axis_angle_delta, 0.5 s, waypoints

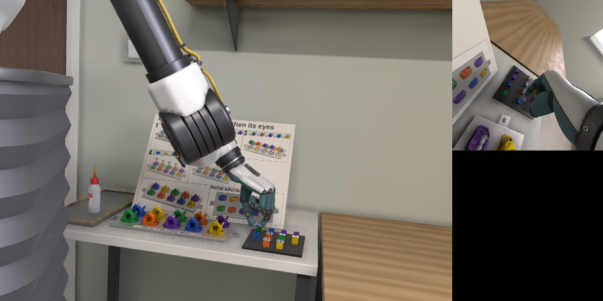R 275 -546 50, -2 -4 -100, -43 -90 5, 4, tips 15 33 124, 16 61 125, 6 44 71, -10 40 63, -22 40 57. Base. Camera -623 -263 336, 97 -21 -13, -21 -98 6

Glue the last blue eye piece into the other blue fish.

position: 3.7 9.4 2.3; rotation: 0.85 -0.52 -0.08 6.2; gripper: 0.0; thumb: 0.1 0.3 -0.1; index: 0.0 -0.2 0.0; middle: 0.0 0.0 0.0; ring: 0.0 0.0 0.0; little: 0.0 0.0 0.1
base: 0.0 0.0 0.0
